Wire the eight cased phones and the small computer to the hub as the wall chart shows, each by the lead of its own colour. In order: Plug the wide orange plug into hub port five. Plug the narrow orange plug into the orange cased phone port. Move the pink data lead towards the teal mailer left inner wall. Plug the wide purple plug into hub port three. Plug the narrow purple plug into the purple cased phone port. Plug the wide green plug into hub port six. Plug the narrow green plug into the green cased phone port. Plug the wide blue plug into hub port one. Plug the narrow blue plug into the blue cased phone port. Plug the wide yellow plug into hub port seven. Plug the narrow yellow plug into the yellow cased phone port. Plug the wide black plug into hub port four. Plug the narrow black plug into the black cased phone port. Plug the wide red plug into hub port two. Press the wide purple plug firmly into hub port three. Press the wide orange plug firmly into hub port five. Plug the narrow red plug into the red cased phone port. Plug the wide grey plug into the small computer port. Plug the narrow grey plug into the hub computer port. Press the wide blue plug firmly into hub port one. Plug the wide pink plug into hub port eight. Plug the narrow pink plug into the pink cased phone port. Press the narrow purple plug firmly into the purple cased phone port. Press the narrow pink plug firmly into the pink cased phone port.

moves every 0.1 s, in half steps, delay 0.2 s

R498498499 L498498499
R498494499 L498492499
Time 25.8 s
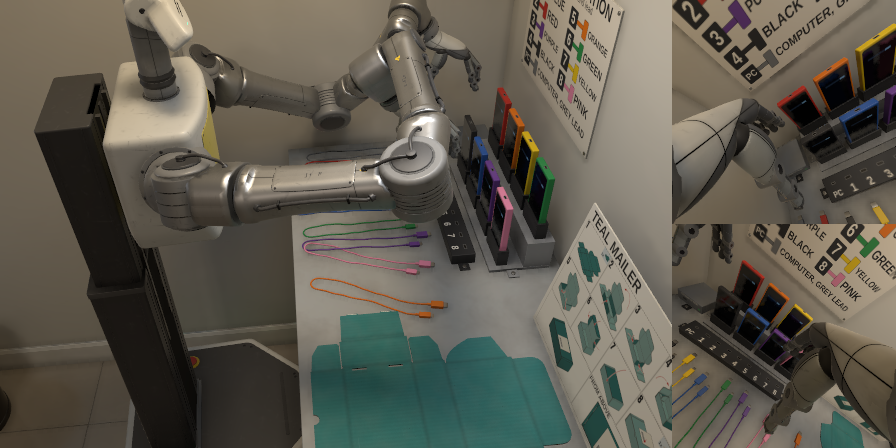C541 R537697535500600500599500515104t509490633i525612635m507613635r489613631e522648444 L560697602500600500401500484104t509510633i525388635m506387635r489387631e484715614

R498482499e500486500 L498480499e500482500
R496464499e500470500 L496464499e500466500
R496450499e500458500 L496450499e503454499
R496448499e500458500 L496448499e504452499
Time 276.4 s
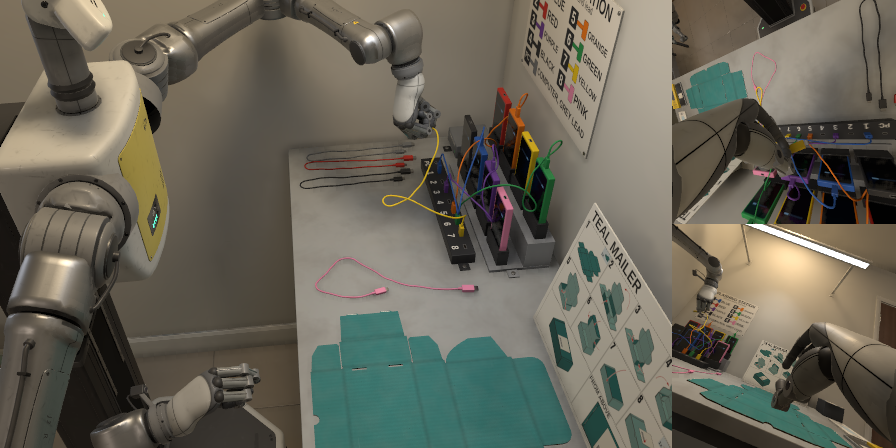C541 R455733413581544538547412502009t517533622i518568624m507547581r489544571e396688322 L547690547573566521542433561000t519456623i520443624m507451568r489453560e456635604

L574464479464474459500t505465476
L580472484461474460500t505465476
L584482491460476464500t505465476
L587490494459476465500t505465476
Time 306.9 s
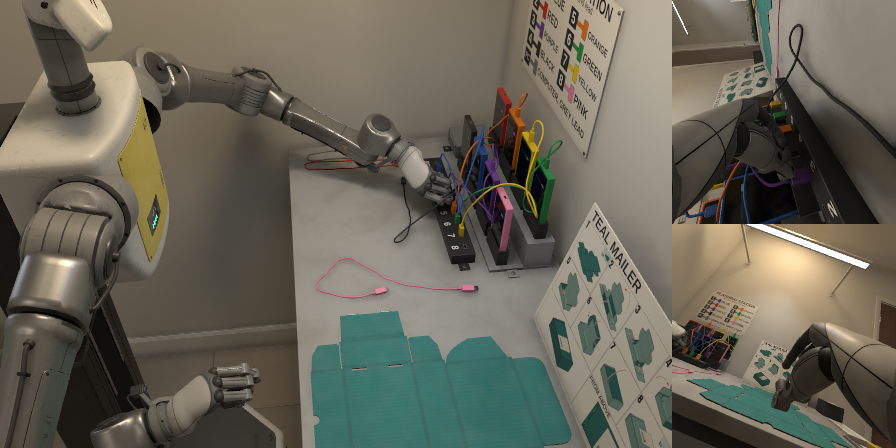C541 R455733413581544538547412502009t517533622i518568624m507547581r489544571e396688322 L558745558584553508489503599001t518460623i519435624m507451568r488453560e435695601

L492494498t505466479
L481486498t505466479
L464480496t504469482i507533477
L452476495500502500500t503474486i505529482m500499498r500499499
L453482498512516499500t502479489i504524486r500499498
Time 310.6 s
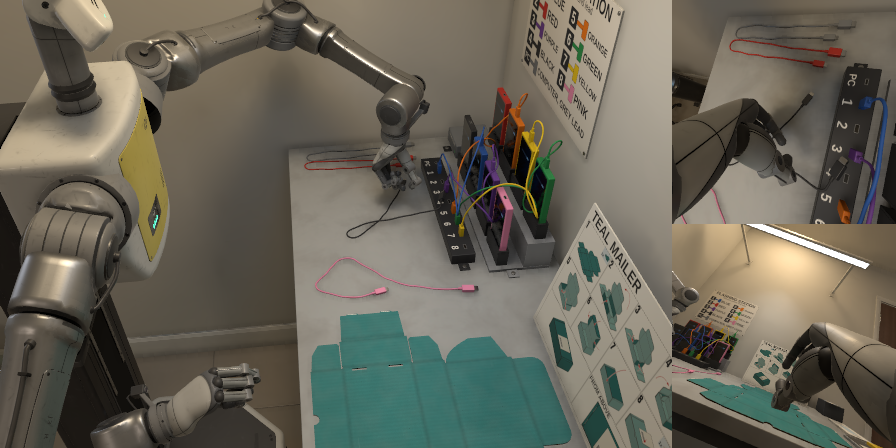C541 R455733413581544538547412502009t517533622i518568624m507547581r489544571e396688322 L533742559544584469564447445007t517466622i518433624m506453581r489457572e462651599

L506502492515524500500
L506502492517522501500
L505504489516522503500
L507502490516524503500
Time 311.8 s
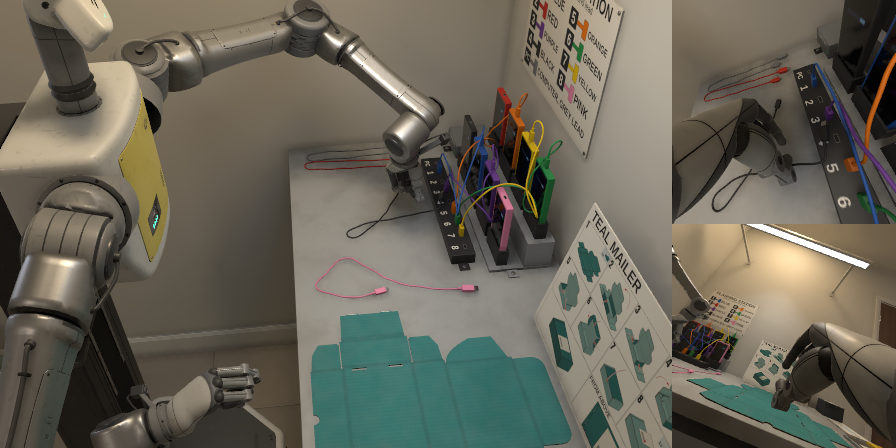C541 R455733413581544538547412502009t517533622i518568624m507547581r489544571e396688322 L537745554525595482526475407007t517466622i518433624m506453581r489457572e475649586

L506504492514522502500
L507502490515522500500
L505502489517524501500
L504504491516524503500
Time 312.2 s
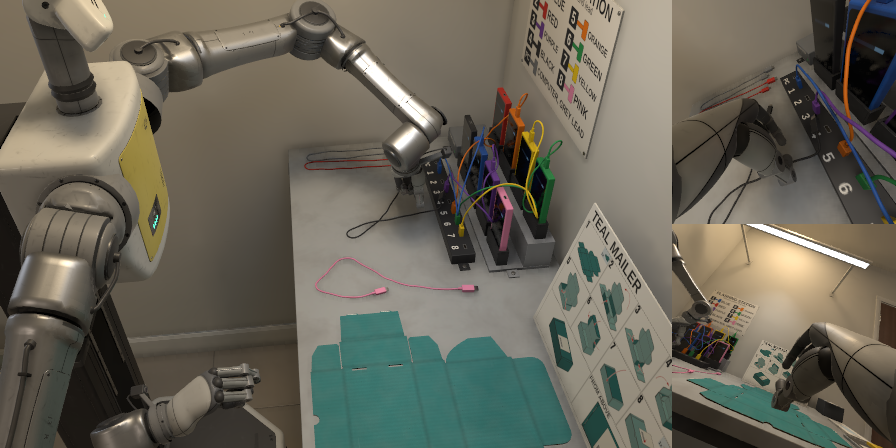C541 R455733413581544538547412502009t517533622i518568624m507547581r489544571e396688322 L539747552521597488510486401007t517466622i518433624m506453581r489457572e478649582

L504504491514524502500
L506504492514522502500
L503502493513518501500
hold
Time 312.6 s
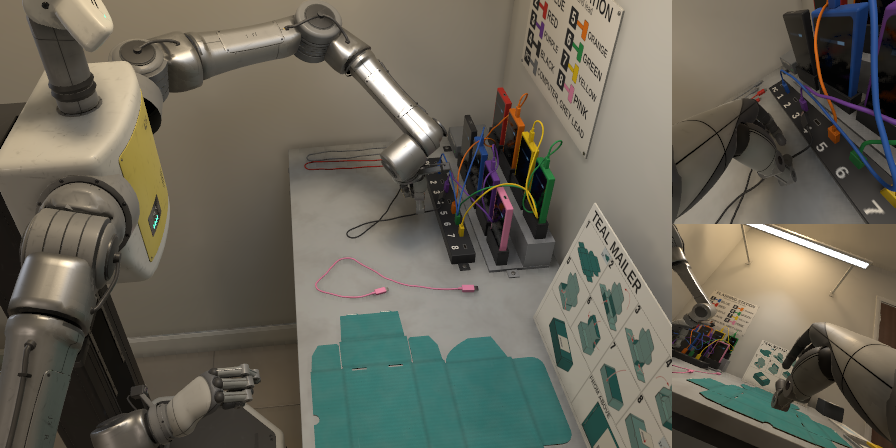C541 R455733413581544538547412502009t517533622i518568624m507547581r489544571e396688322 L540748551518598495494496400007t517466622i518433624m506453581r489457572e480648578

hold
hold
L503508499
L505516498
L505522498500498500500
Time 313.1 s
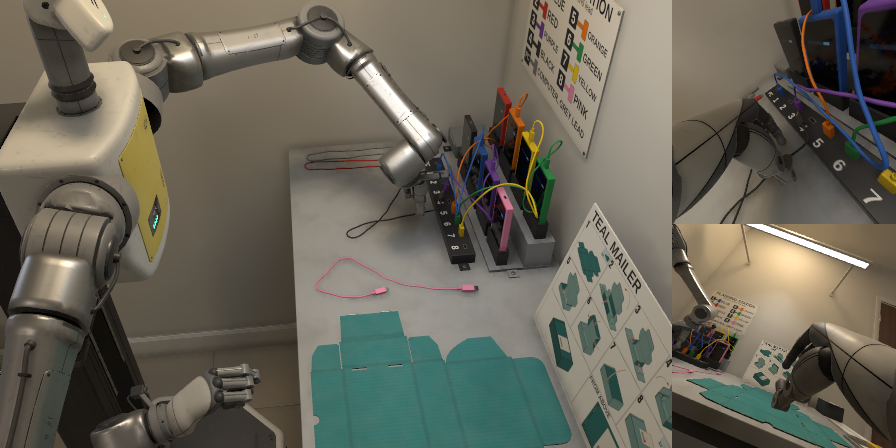C541 R455733413581544538547412502009t517533622i518568624m507547581r489544571e396688322 L540748550517598498488500401007t517466622i518433624m506453581r489457572e482649576

L506520501
L503512499500498500500
L500502500
hold
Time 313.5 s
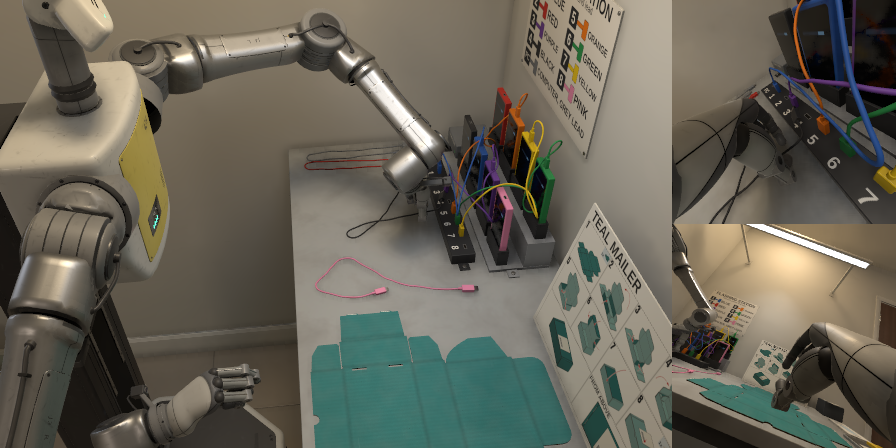C541 R455733413581544538547412502009t517533622i518568624m507547581r489544571e396688322 L542752549517599498489500401007t517466622i518433624m506453581r489457572e483651574

hold
Lt500496500i500503500
Lt501495500i500505500
Lt501495500
Lt501495500i501505500
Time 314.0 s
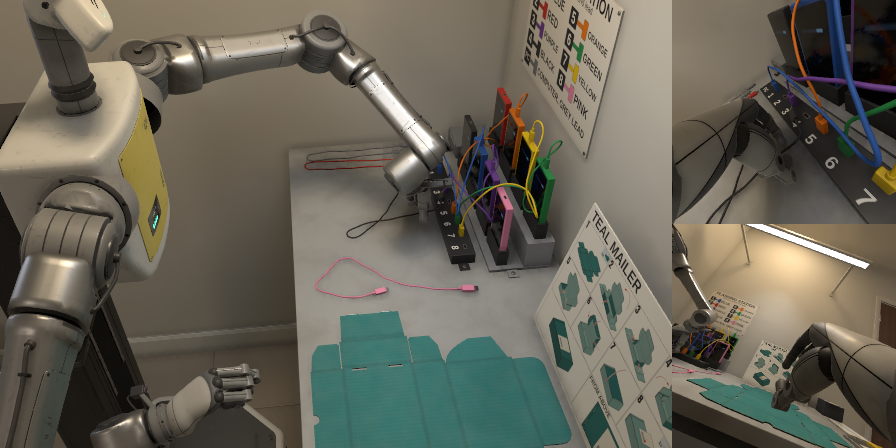C541 R455733413581544538547412502009t517533622i518568624m507547581r489544571e396688322 L542753549517599498490500401005t517464622i519434624m506453581r489457572e483652573

Lt501495500i501505500
Lt501495500i501505500
Lt501495500i500505500
Lt501495500i500506499
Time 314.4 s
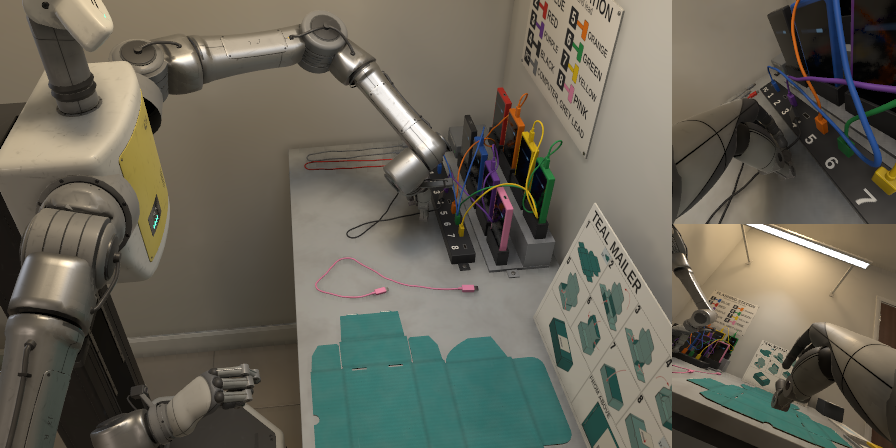C541 R455733413581544538547412502009t517533622i518568624m507547581r489544571e396688322 L542753549517599498490500401000t518459622i519438624m506453580r489457572e483652573

Lt501494500
Lt500497499i500502499
Lt502484492i503516491m500500498r500499498
Lt504471483i506528480m501500496r500500497
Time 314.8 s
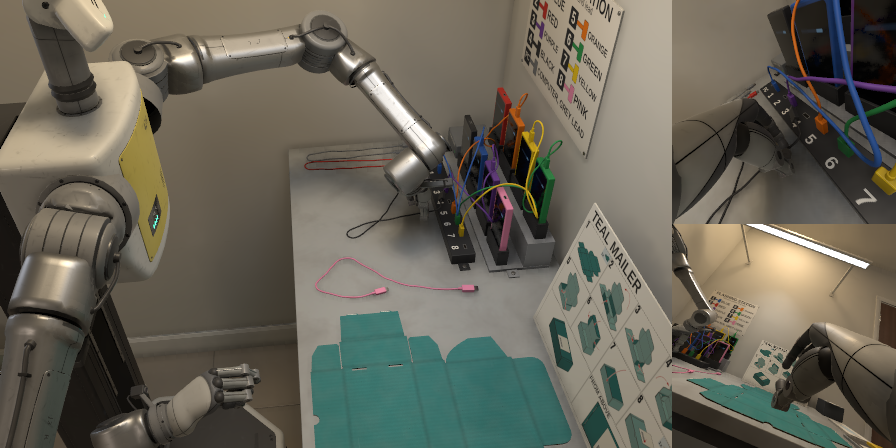C541 R455733413581544538547412502009t517533622i518568624m507547581r489544571e396688322 L542753549517599498490500401000t518456624i519441625m506453580r489457572e483652573

Lt506462475i508535470r500500497
Lt505464476m500500497r500500497
Lt505465477i507532472m500500497r500500497
Lt505466477m500500497r500500497
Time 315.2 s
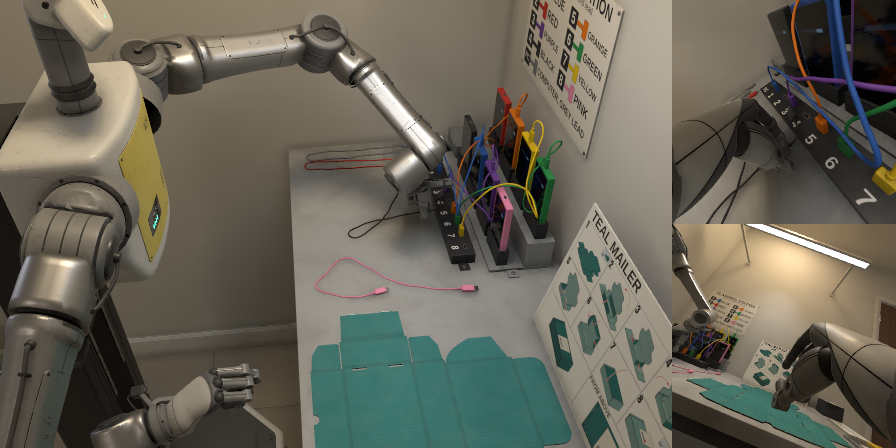C541 R455733413581544538547412502009t517533622i518568624m507547581r489544571e396688322 L542753549517599498490500401000t519453622i520443624m507453577r490457569e483652573

Lt505465477i508532473m500500497r500500497
Lt505465478m500500497r500499497
L496490500t505465478m500500497r500499497
L489478499t505465478i508532473m500500497r500499497
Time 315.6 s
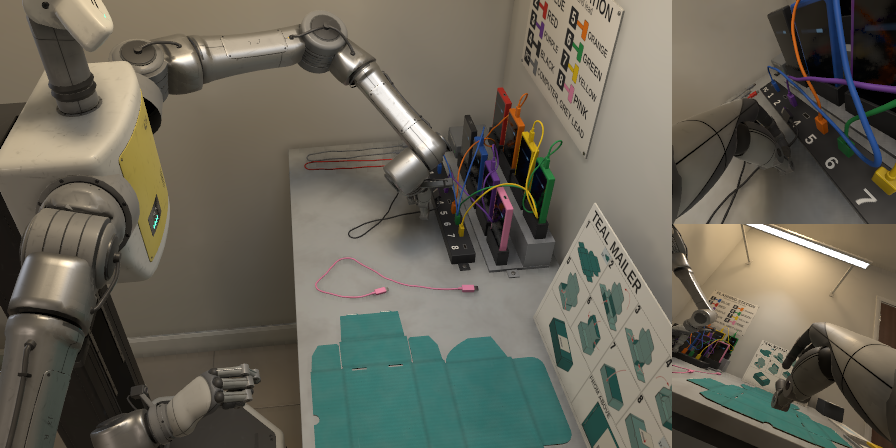C541 R455733413581544538547412502009t517533622i518568624m507547581r489544571e396688322 L542753549517599498490500401000t519453622i520443623m507453574r490457565e483652573

L480468500t505465477m500500497
L473466501t505465477m500499498r500499498
L463470503t505465477m500499498
L453476502t505465477m500498499r499498499
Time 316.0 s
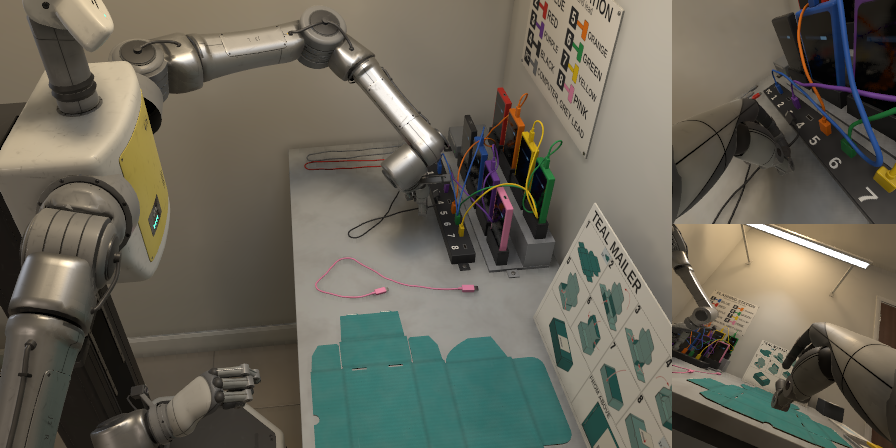C541 R455733413581544538547412502009t517533622i518568624m507547581r489544571e396688322 L540748549517598498490500401000t519453622i520443623m507453569r489455561e482648576

L447486504t505465477e489480519
L442494506t505465477
L454498505t505465477
L477500502t505465477
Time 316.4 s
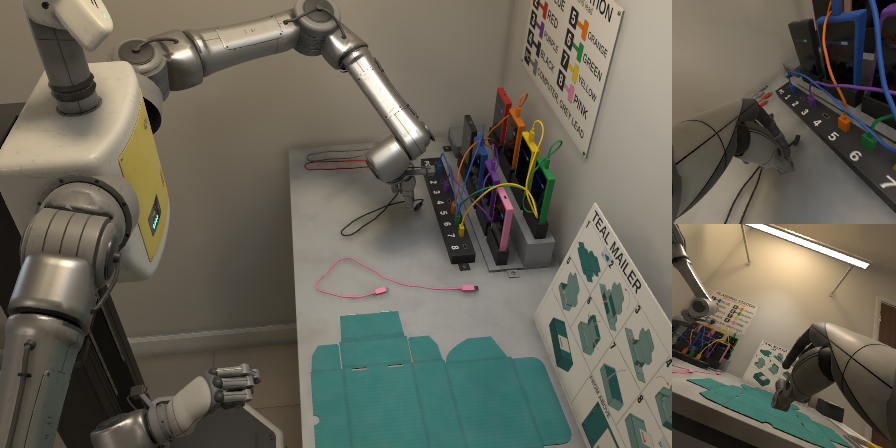C541 R455733413581544538547412502009t517533622i518568624m507547581r489544571e396688322 L532744549518598498490500401000t519454622i520443623m507451568r489453560e479644580

L493500501t505465477
Lt505465477
Lt505465477
Lt505465477
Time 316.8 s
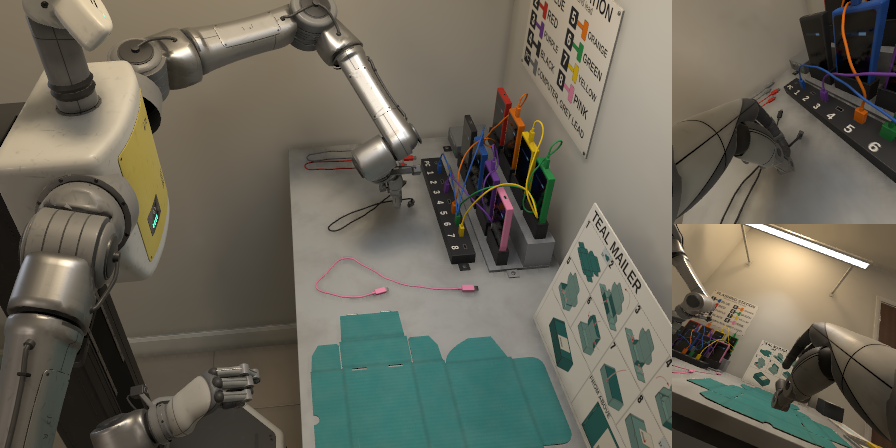C541 R455733413581544538547412502009t517533622i518568624m507547581r489544571e396688322 L526744550517598498490500401000t519453622i520443623m507451568r488453560e478643582

Lt505465477
Lt505465477
Lt505465477
L497500501500502500500t505465477
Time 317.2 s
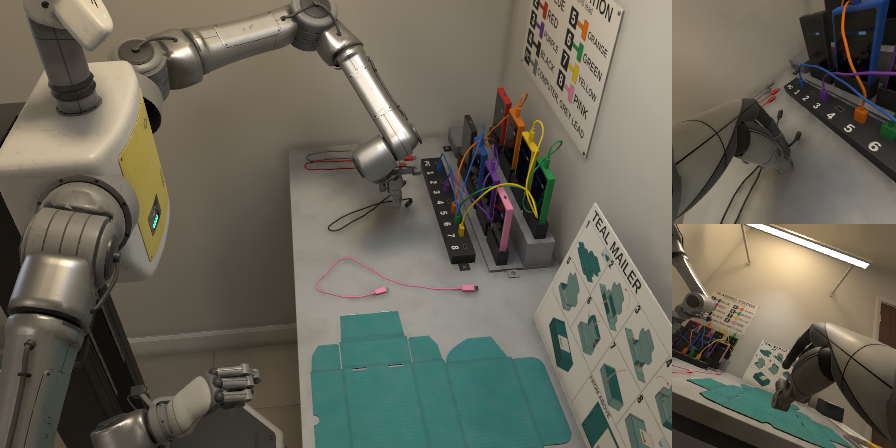C541 R455733413581544538547412502009t517533622i518568624m507547581r489544571e396688322 L526744550517599498490500401000t519453622i520443623m507451568r488453560e478643582

L495504497500514500500t505465477
L491510496500528500500t505465477
L488514492498534499500t505465477
L485516491498534499500t505465477
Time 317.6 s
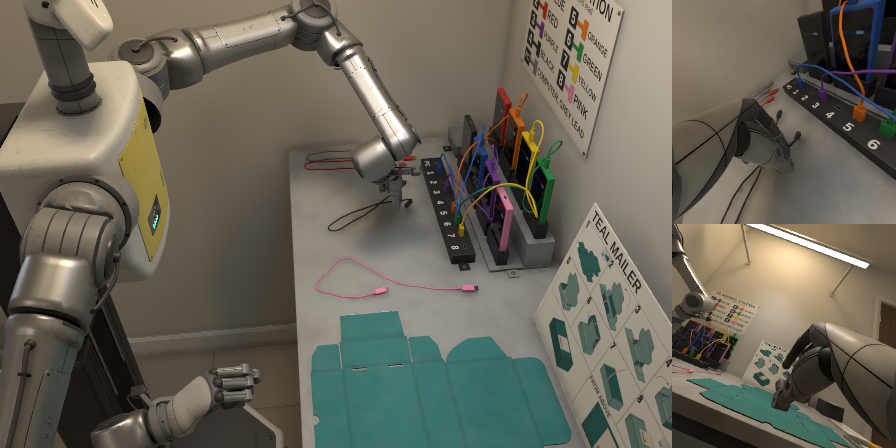C541 R455733413581544538547412502009t517533622i518568624m507547581r489544571e396688322 L525745549517599497483500401000t519453622i520443623m507451568r488453560e477643583

L485518491500532500500t505465477
L483520490500532500500t505465477
L483522490500532500500t505465477
L483522490499532497500t505465477
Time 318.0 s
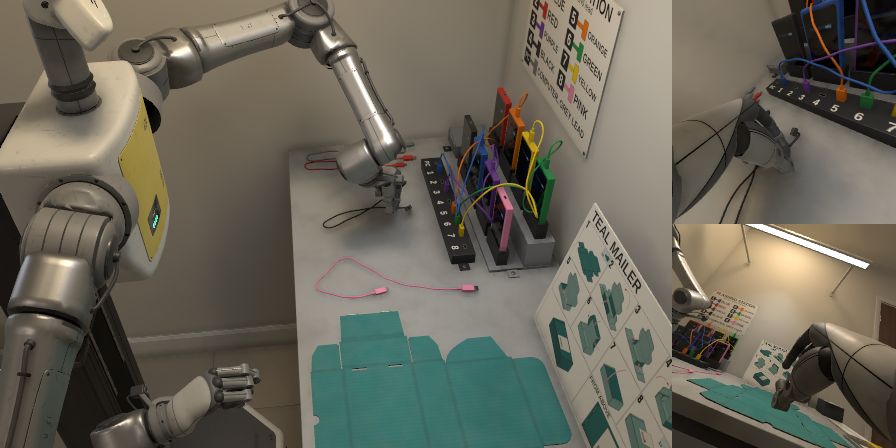C541 R455733413581544538547412502009t517533622i518568624m507547581r489544571e396688322 L523749547515599493459500409000t519453622i520443623m507451568r488453560e476643585

L484522488499532497500t505465477
L484520488500530500500t505465477
L487516490500526500500t505465477
L490512493500522500500t505465477
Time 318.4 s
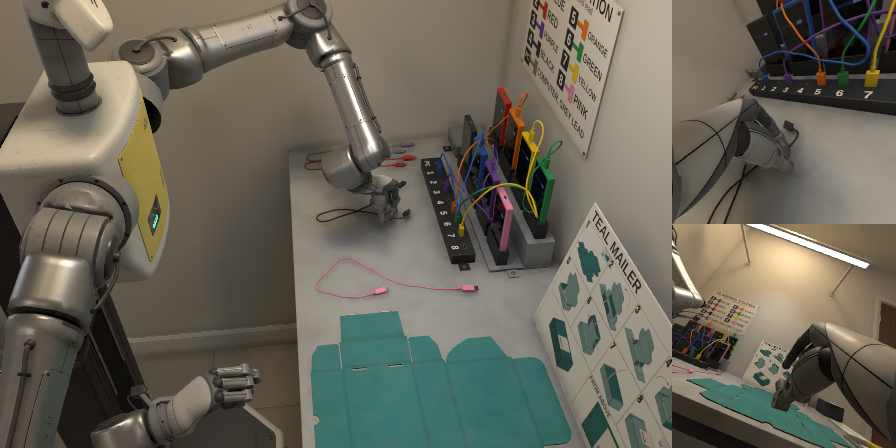C541 R455733413581544538547412502009t517533622i518568624m507547581r489544571e396688322 L519754544514598489439500421000t519453622i520443623m507451568r488453560e475644586

Lt505465477
L496500498t505465478
Lt505465478
Lt505465477
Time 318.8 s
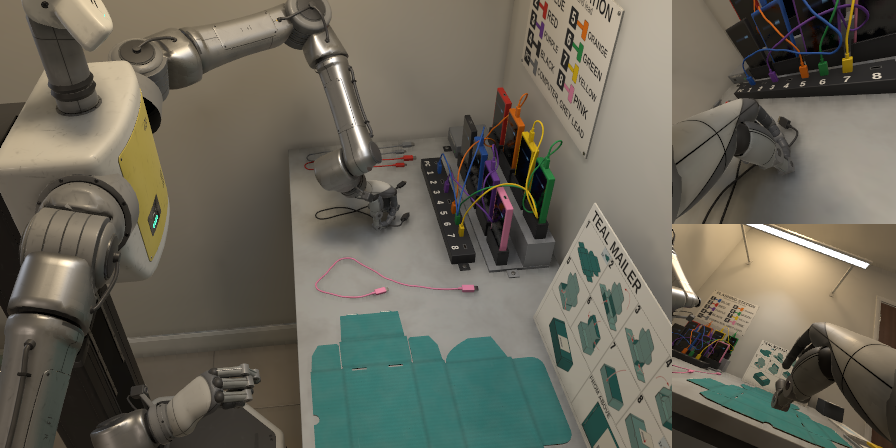C541 R455733413581544538547412502009t517533622i518568624m507547581r489544571e396688322 L518756543512599488430500429000t519453622i520443623m507451568r488453560e474645587

Lt505465477
Lt504469481i507529477r500501501
Lt501486492i503514489m500499503r501502505
Lt498506499i499495498m500503507r501501506
Lt498514500i498487500m500502511r501503508
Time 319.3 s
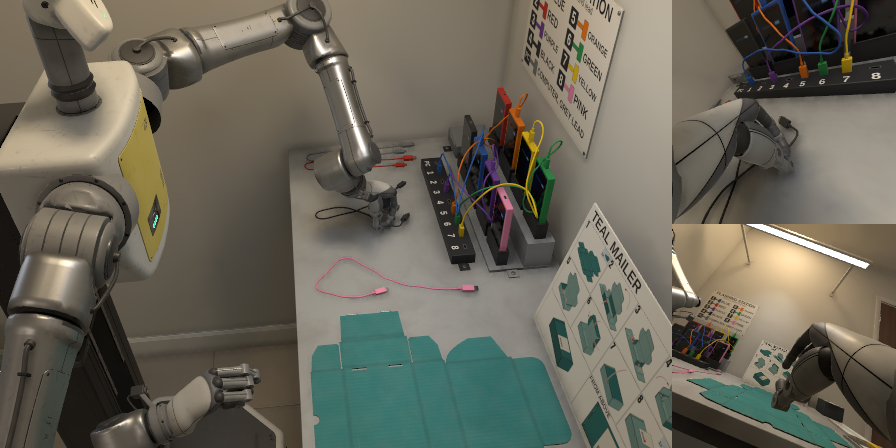C541 R455733413581544538547412502009t517533622i518568624m507547581r489544571e396688322 L518756543512599488430500429000t519454622i520444623m507451568r489454561e474645587

Lt497515501i497485501r500502507
Lt498513502
Lt499504501i499497501m499500502
Lt500499500i500501500
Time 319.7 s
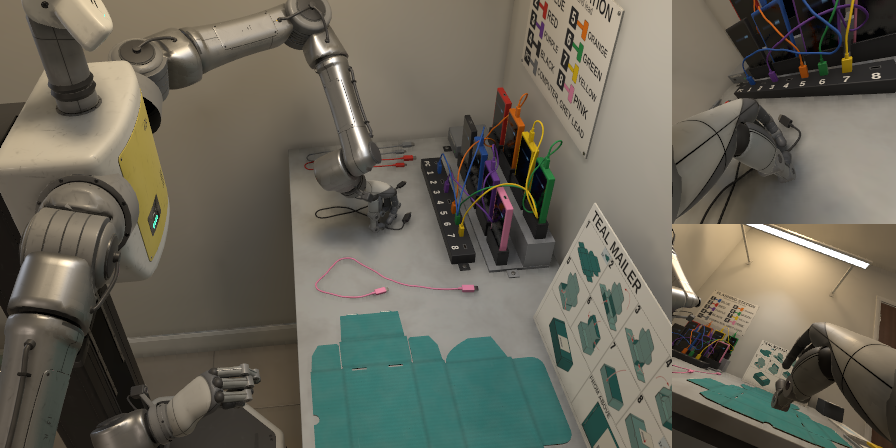C541 R455733413581544538547412502009t517533622i518568624m507547581r489544571e396688322 L518756543512599488430500429009t517467622i518431623m507453579r490457570e474645587

Li500502500
hold
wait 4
L497492501
L496480503
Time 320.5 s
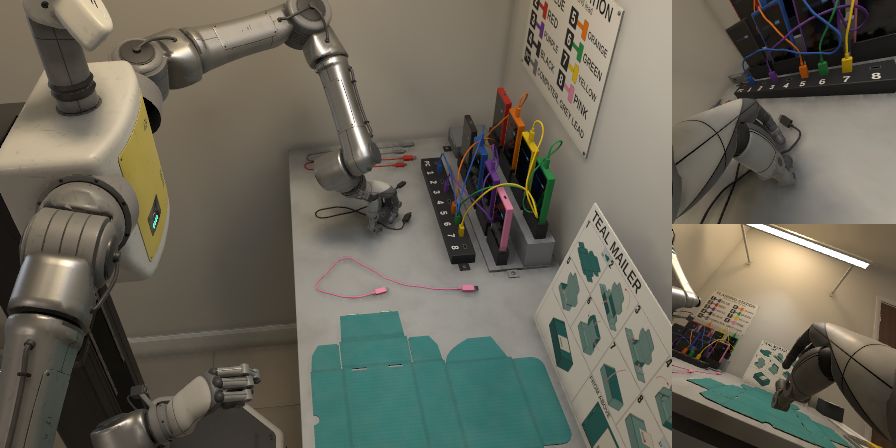C541 R455733413581544538547412502009t517533622i518568624m507547581r489544571e396688322 L518756543512599488430500429010t517468622i518430624m506453580r489457571e474645587

L496470505498496499500
L495466506494486499500e495478506
L497472505488472501500
L502484505481456502500
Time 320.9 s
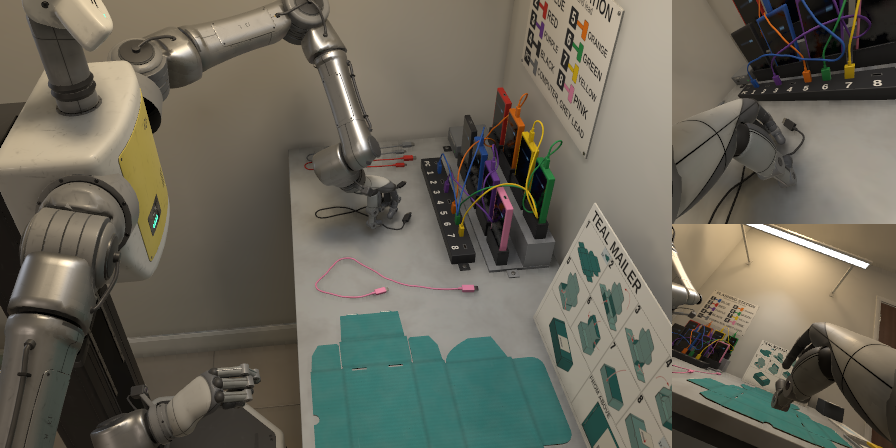C541 R455733413581544538547412502009t517533622i518568624m507547581r489544571e396688322 L517751543513598487433499426010t517468622i518430624m506453580r489457571e473641588

L505492504479446501500
L505494503481442502500
L506496501485442504500
L506498501489442504500
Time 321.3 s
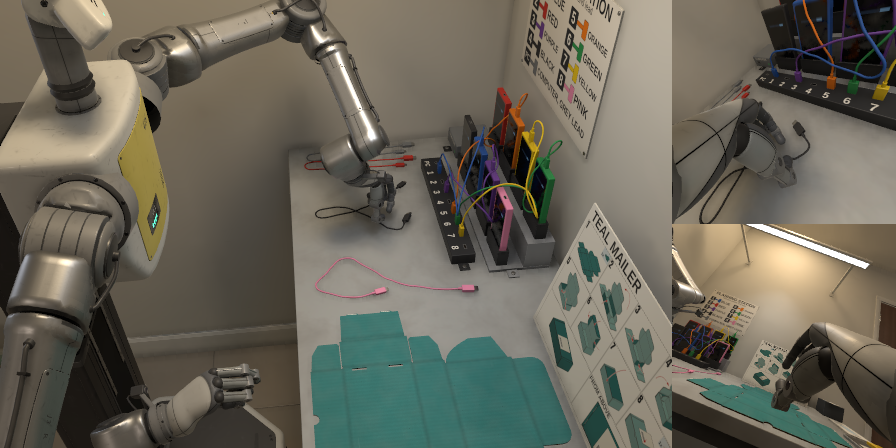C541 R455733413581544538547412502009t517533622i518568624m507547581r489544571e396688322 L519748544518596479464487408010t517468622i518430624m506453580r489457571e472643590

L508498502494440504500
L511498501499440506500e523522469
L512500499504440506500e529520461
L512500497507440503500
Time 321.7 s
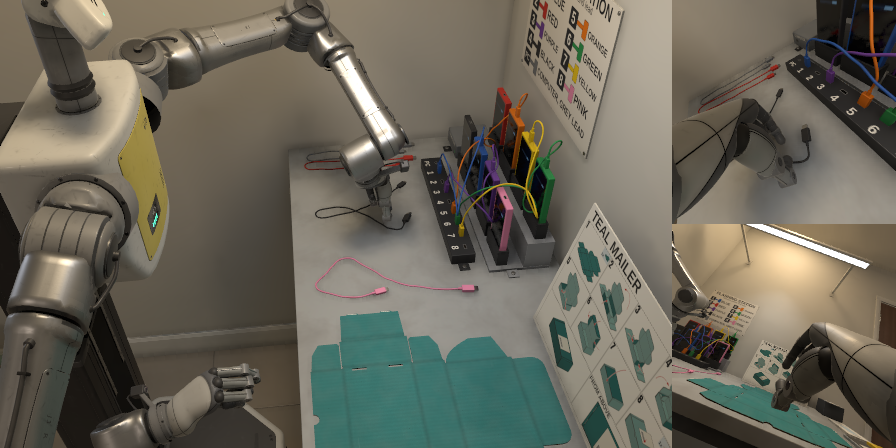C541 R455733413581544538547412502009t517533622i518568624m507547581r489544571e396688322 L520748544523596482502481402010t517468622i518430624m506453580r489457571e474646587

L512500497511440501500
L512498497513442500500
L512502497516444499500
L513502495517444497500
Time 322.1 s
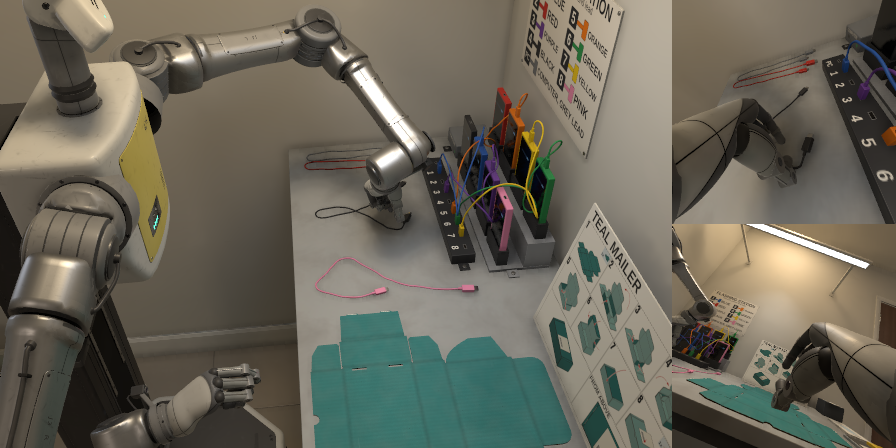C541 R455733413581544538547412502009t517533622i518568624m507547581r489544571e396688322 L524748544526597499545487411010t517468622i518430624m506453580r489457571e480651579

L513504495520444494500
L513506495523444493500
L511506496524450491500
L508506497524456491500
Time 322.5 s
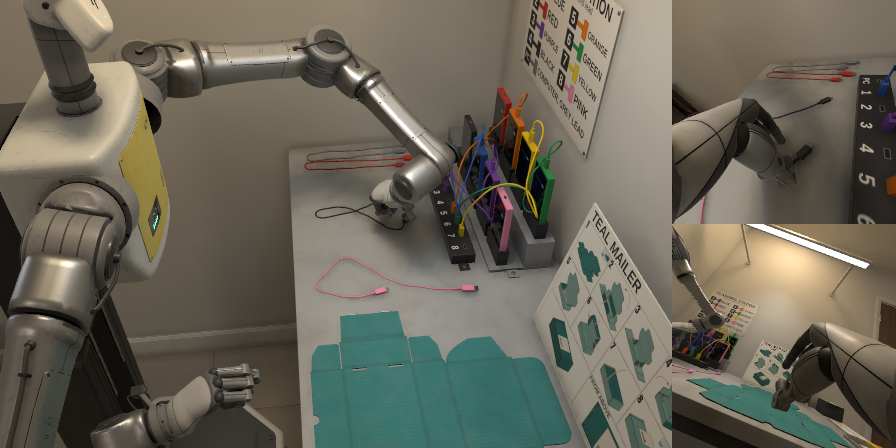C541 R455733413581544538547412502009t517533622i518568624m507547581r489544571e396688322 L527749544523594526580497440010t517468622i518430624m506453580r489457571e486660564

L505506498521464492500
L503504499516474494500
L500502500509486495500
L499500502504494497500
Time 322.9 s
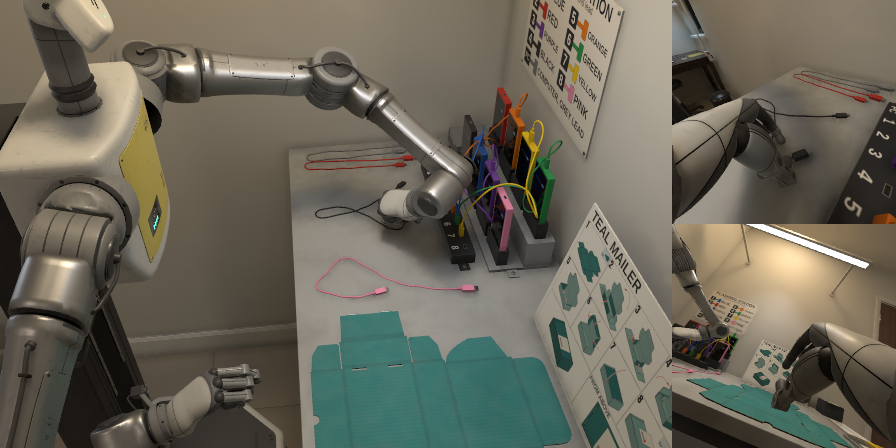C541 R455733413581544538547412502009t517533622i518568624m507547581r489544571e396688322 L529751544517588545593500464010t517468622i518430624m506453580r489457571e489665554

hold
hold
hold
L501504512495502491500
L505508522492502483500t500494499i501507498m500500499r500500499
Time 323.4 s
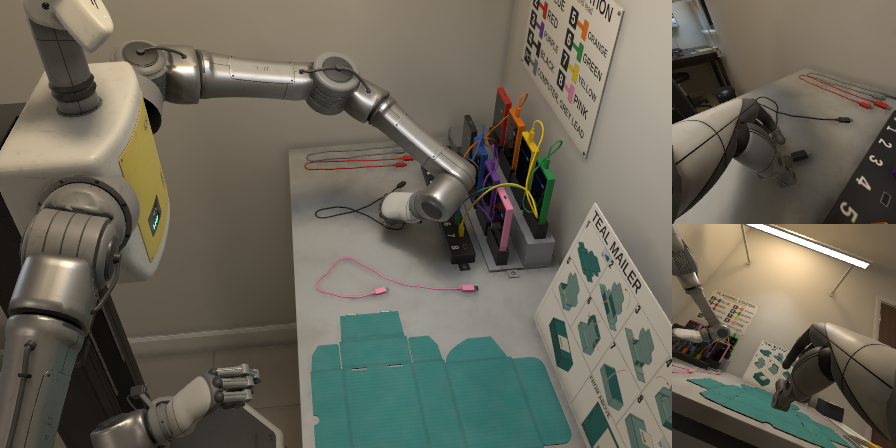C541 R455733413581544538547412502009t517533622i518568624m507547581r489544571e396688322 L529751544517587547594500466010t517468622i518430624m506453580r489457571e489666553

L505510527492502479500t500499500i500501500m500499500r500499500
L506510525492504479500t500496499i501505498
L503512517493502486500t500501501i500499501r500500501
L500514509t500501501m500500501
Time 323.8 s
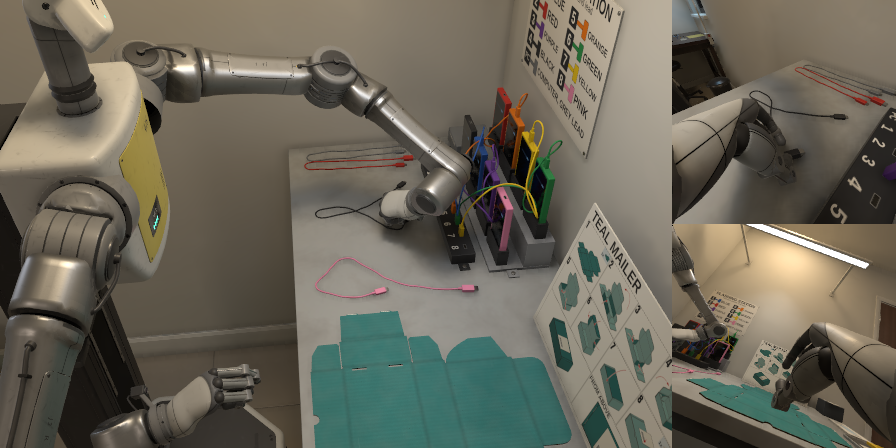C541 R455733413581544538547412502009t517533622i518568624m507547581r489544571e396688322 L531753548528586543593487465006t517465622i518432623m506453579r489456571e486664562

L498514504
L499512502502500501500
L499512502504500506500
L499512502505502513500
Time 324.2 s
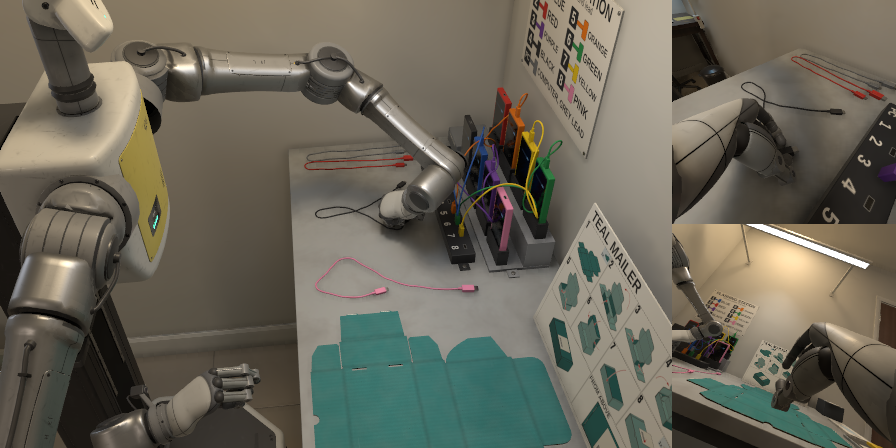C541 R455733413581544538547412502009t517533622i518568624m507547581r489544571e396688322 L531756549532585541592483465007t517466622i518432624m506453580r489457572e486666562

L500510500505502518500
L500512500507500519500
L500514500505500513500
L497514501504500511500i499499502
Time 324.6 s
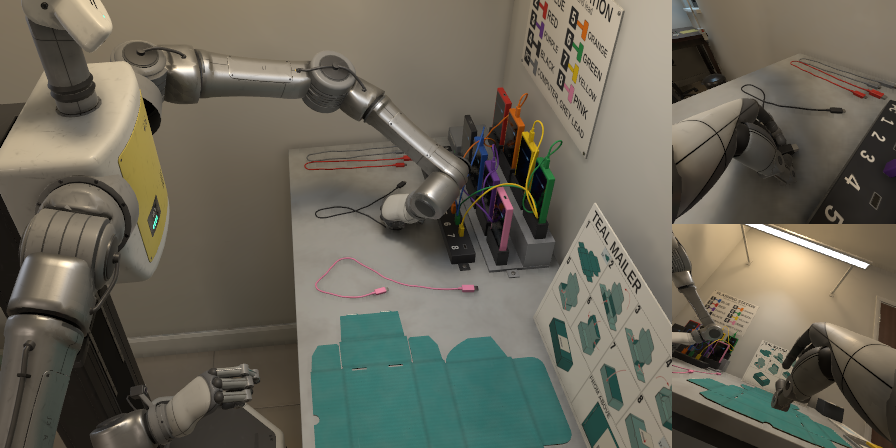C541 R455733413581544538547412502009t517533622i518568624m507547581r489544571e396688322 L531757549525586544593492464007t517466622i519433622m507453580r489457572e487668557

L497514501i499499501
Lt500495499i500504499m500500498r500500498
Lt501491498i501509497m500500496r500500497
Lt501488497i502512496r500500497
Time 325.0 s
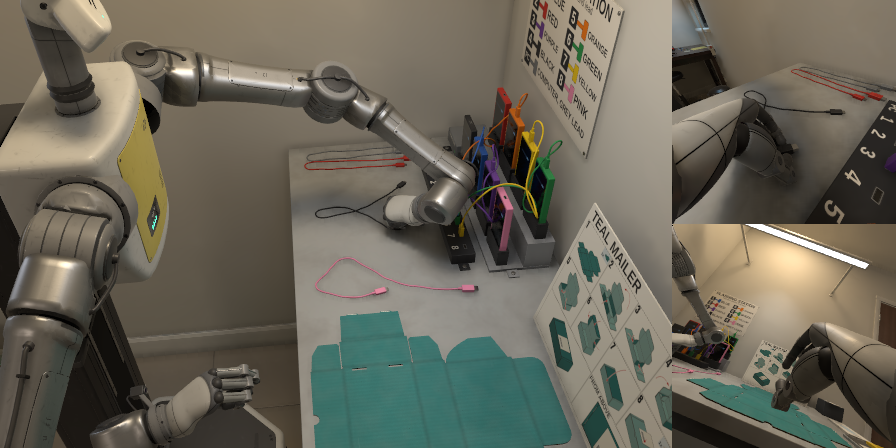C541 R455733413581544538547412502009t517533622i518568624m507547581r489544571e396688322 L531757549518587547594500465006t517465621i519433623m506453580r489457572e488670552

Lt501485496i502513494m500500497r500500497
Lt502475490i504522487m500500497r500500497
Lt504468485i506528481m500500497r500500497
Lt503468485m500500497r500500497
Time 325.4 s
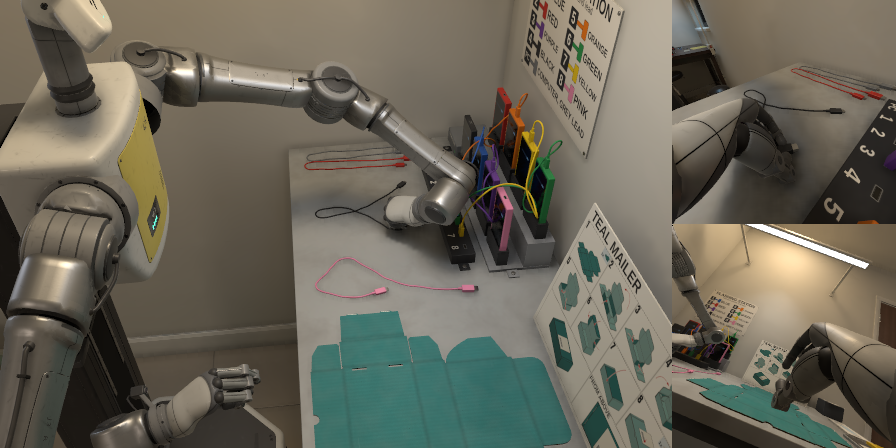C541 R455733413581544538547412502009t517533622i518568624m507547581r489544571e396688322 L532758549518587546594499465002t518463620i519436622m507453576r489457568e488670552

L492508503t504468486m500500497r500499497
L494496504t504469486m500500497r500499497
L494478504t503469486m500500497r500499497
L496446503t503469485m500499497
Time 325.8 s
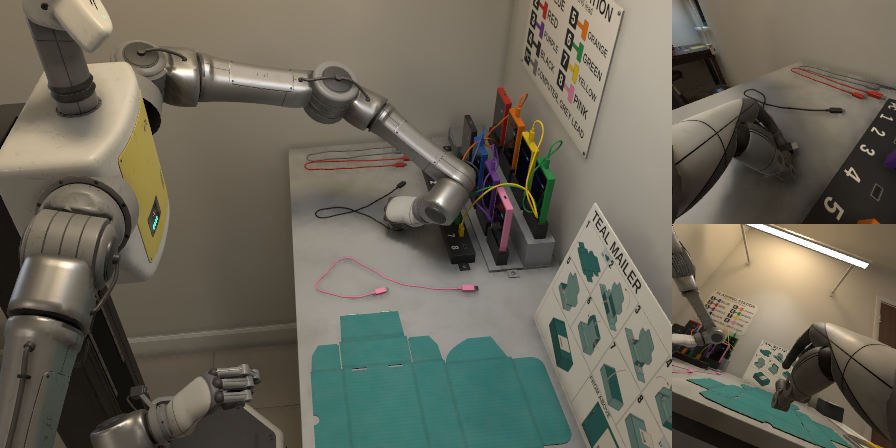C541 R455733413581544538547412502009t517533622i518568624m507547581r489544571e396688322 L532758549518587546594499465001t518462619i519437621m507453572r489456564e488670552

L497422501t503473487i505524485r500499498
L497442501t502478490i504520489m500499497r500499498
L496476503t502478491m500499498
Lt503474489i505522487m500499499r500498499
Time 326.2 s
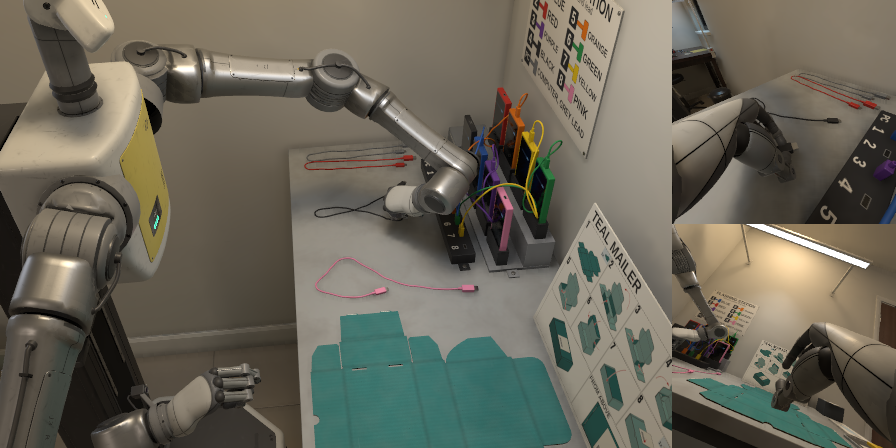C541 R455733413581544538547412502009t517533622i518568624m507547581r489544571e396688322 L531747549518587546593500464002t518462621i519437621m507452568r489455561e488662557

Lt502479491i504518490
Lt501484494i502513494m500499499r499499499
Lt501486495i502512495
Lt501486495m501500500
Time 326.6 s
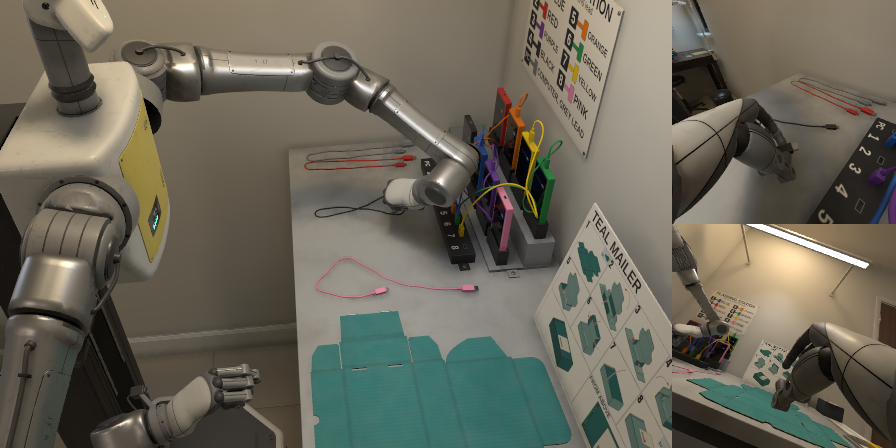C541 R455733413581544538547412502009t517533622i518568624m507547581r489544571e396688322 L531746549518587546593500464002t518462621i519437621m507451567r489453560e488662557

L496500503t501486494m500501501r500500501
Lt501485494
Lt501485494
Lt501485495
